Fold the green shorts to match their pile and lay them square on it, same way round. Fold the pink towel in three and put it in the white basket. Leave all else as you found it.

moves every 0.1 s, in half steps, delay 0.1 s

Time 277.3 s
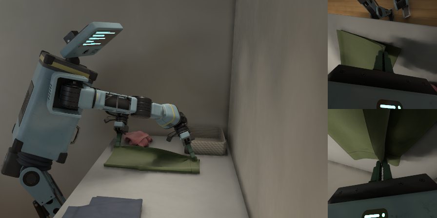C512 R543669742538580454508547588006e475598712 L441670783492587451514550586003e392612864

R499502502 L499504504
hold
hold
hold
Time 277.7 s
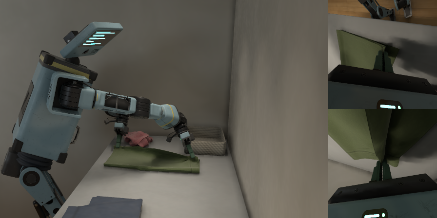C512 R543669742538580454508547588004e475598713 L441670783492586450514550585003e391612864

hold
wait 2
R499500502 L500500500500500500506
R501500504500500500510 L499500502500500500511
R501500504 L499498504
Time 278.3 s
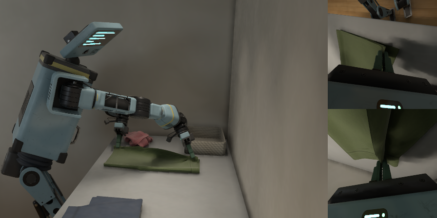C512 R544669742538580454508547588010e474598714 L441670783492586450514550585014e391612864

R501500504500500500511 L501498504500500500507
R501498504 L502498507
R500498506502500501507 L502498509500500500507
R500496508 L500496508
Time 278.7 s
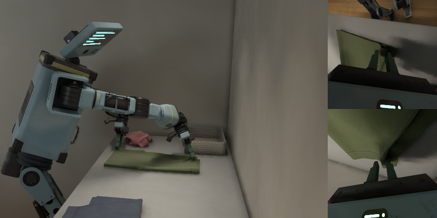C512 R544669743538580455508546588028e473599715 L441670785492586450514550585028e390611865

R500496508502500501507 L500496508500500500507
R500496508 L502496509
R500496508502500499503 L501496511502500501503
R499490510506500500500 L500490515504500499500
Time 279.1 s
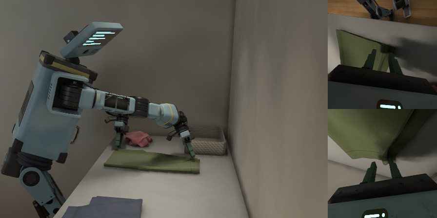C512 R544668745538581456508545589038e473598716 L441669787492587451514550586038e390611865

R499480510510500501504 L501482521506498500504
R494470513513500499500 L501472525509498498500
R490464516515498500503e528458456 L499466527511498499503
R486460513515498500500 L498462522509498498500
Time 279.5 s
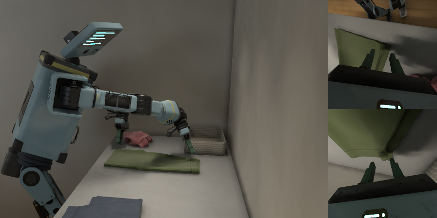C512 R542663748539585463507537593045e478592709 L441664792494590456513544589045e388606868

R483458508514500502504 L496460515511498499504
R481460503514502508500 L496462507513498499500
R480458497515502514505 L496460501517498498504
R474460489516502519500 L493460494519498499500
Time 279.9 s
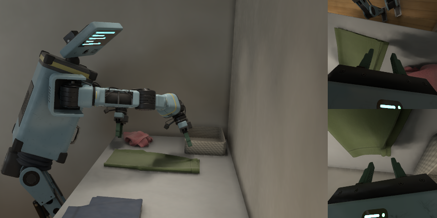C512 R538653749533591474506526596054e482585699 L440654794496594467512534593053e390602869

R469460485516502519504 L490460489519498499505e530472496
R462458479516504519500 L487458486519498499500
R459456476516504519504 L486456484519498499504
R454456471514502518500e509474430 L483454479519496499500
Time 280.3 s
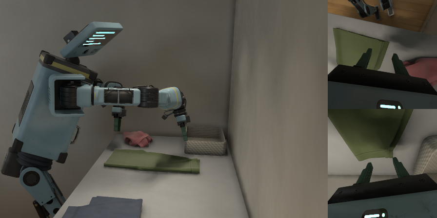C512 R531644745521596483506516598062e485580686 L438646791497598478511522597062e397596867

R449456466514502518504e505472427 L483452473519496499504
R444454460516504519500 L482452468519498499500
R440452455516504519504 L479450463519498499504
R436454452516502519500 L476450458519498499500
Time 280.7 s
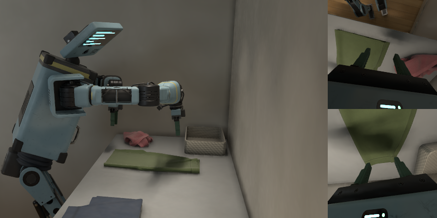C512 R519635737508599493506506600070e485575669 L434635784499600492508508599070e409590861

R436454452514502518500 L478450457517498498500
R459472466 L487468472511498499500
R487490488503502505500
hold
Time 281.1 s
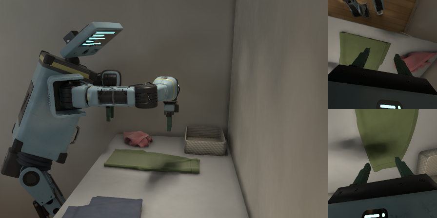C512 R510628730500600500507500600070e484574657 L431628778500600500507500600070e418585853

hold
R500502500
hold
R501502498 L499500498
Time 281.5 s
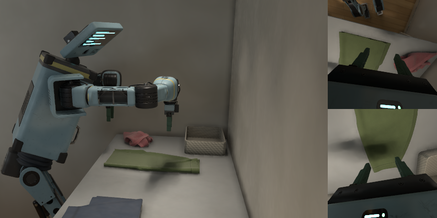C512 R510628730500600500507500600070e484574658 L431628778500600500507500600070e418585853

R501502498 L501500498
L501500498
hold
hold
hold
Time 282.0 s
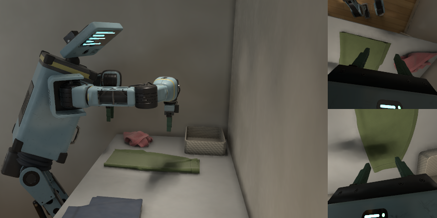C512 R510629730500600500507500600070e484574657 L431628778500600500507500600070e419585853

B501500496
B504500485
B509501469
B514501453
B517502441
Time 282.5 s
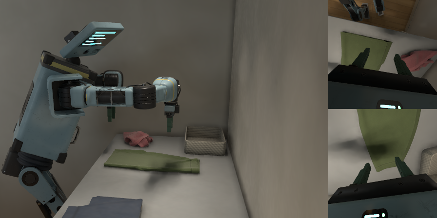C512 R512628722500600500514500599070e480574649 L436628775500600500513500599070e432585850

B519502433
B520502430
B520501430
B519501436
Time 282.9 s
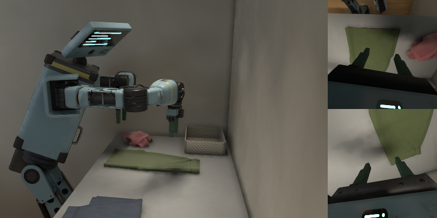C512 R515628697500600500533500594070e469574632 L451628765500600500533500595070e462585838

B516501445
B512501458
B507501474
B502501490
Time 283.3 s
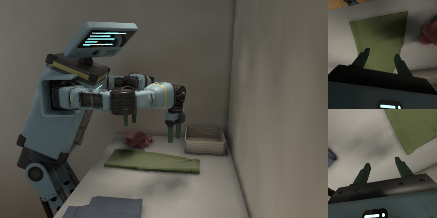C512 R515629678500600500547500588070e460574622 L461629754500600500547500589070e480585827

hold
hold
hold
hold
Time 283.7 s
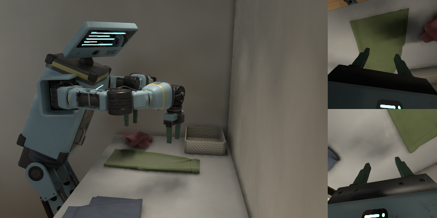C512 R514628677500600500547500588070e460574622 L461628754500600500547500588070e480585827

R510504509501484498500 L528502497499486502500
R518508519500470494500 L555502496499470504497
R522510525500464494500 L568504495500464506500
R521512522500464494497 L566506495500464506500
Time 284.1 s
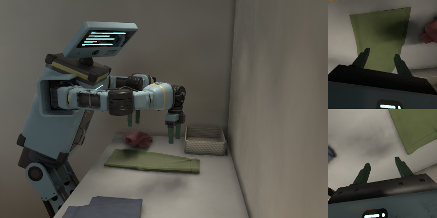C512 R516630680503600500535499594070e462575624 L469629753498600500534501594067e480586829

R521512520500464494500 L564508494498464506500
R520512520500464494500 L561508496498464506500
R520512524502464494500 L561510496499464504500
R520514524502464494500 L562512494501464504500
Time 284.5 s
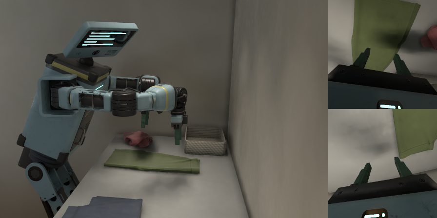C512 R521632684506600502508498600067e464577628 L482631752493600498508502600067e480587829

R519516522500464494500e508502515 L559514495500464506500
R520516520500464494497 L559514495498464506497
R520514520500464492500 L557512497499464504500
R517516521500464494500 L555514496501464504500
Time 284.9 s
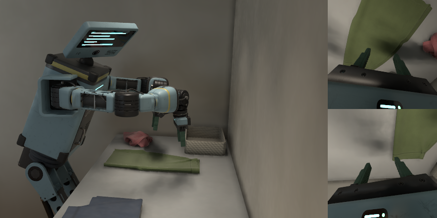C512 R525635689510599504481498598064e466579631 L495634751489599496481502598064e480589827

R519516522500464494500 L555514494501464504500
R519518522502464494500 L553516496499464504500
R517518521502464494500 L553516496498464506500
R517518521500466494500 L551516495498464506500
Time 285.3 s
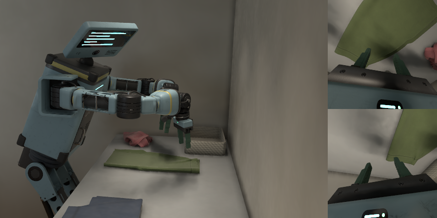C512 R529639694513599508455499589064e468581635 L507637751486599492455501589064e481590823

R517520521503466495500 L549516495499464504500
R515522521505466497500 L549518495499466504497
R515522521506466500500e507512519 L548522492497466503497
R517522521506466500500e509510521 L548522490497464503500
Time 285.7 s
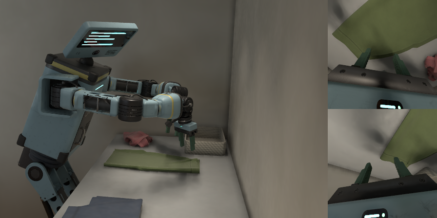C512 R532643698513598514434498575064e470585639 L517641749485598488434499575061e482592818

R517524521506466500500 L547524488497464503500
R515526521506466500497 L545526487497466503500
R515524521507464498500 L543528485497466503500
R513526520507466498500 L543530485499466504500
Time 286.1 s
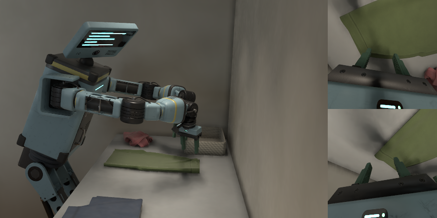C512 R536649703508597521417495555061e471589644 L527646747485597482416498555061e483595812

R515528521506466500500 L542532482499466504500
R515528521506466500500 L540532482498466501500
R513528520506466500500 L540534482498466501500
R513530520504466499500 L541534480497464503500
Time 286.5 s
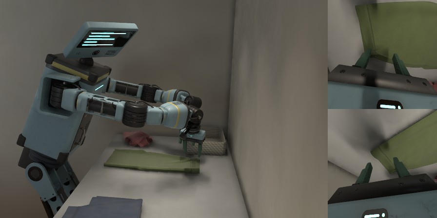C512 R539655707502596527406493532061e473593652 L536653743488597477405496532061e484597804

R513532520504464499500 L539536479497464503500
R514530518507468498500 L534534482497468503500
R507518512504480499500 L522522489499480502500
R503506505
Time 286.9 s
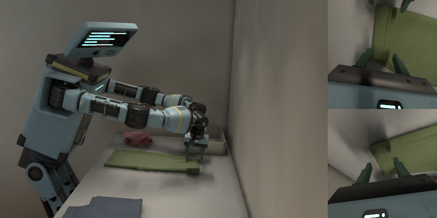C512 R542661711495595531401492508061e474597663 L544661739490596473401492507061e484599793

hold
hold
hold
hold
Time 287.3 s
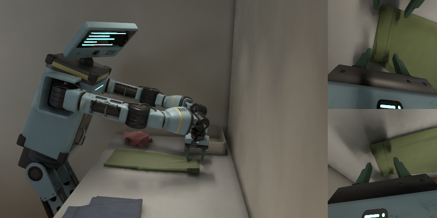C512 R542661712495595531401493507061e475597664 L544661739491596473401493507061e484599793

L499500502
R502498501 L499500504
hold
hold
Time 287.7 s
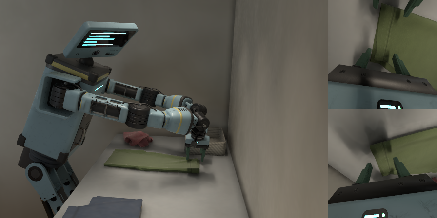C512 R542661712495595531401493507061e475596664 L544661739491596473401493507061e484599794

hold
R502516501 L504516501
R504530499 L508532502
R504538499 L506538500
R504532499 L506530500
